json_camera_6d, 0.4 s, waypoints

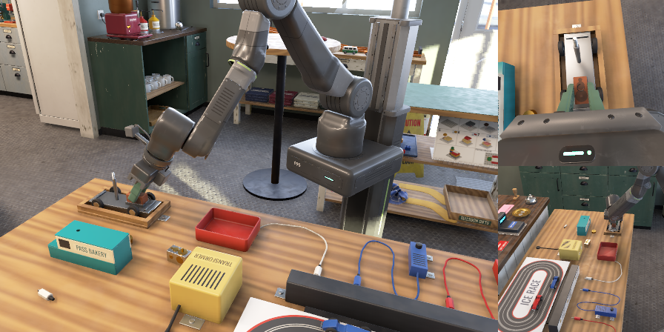R -283 71 980, -50 69 52, 33 -40 85, 23. Base. Camera 547, 2 -90 -43
{"arm": {"position": [-0.283, 0.071, 0.980], "rotation": [-0.798, -0.602, 0.030, 0.333, -0.400, 0.854], "gripper": 0.023}, "base": [0.000, 0.000, 0.000]}

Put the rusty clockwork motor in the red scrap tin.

{"arm": {"position": [-0.283, 0.065, 0.978], "rotation": [-0.797, -0.603, 0.029, 0.333, -0.399, 0.854], "gripper": 0.017}, "base": [0.000, 0.000, 0.000]}
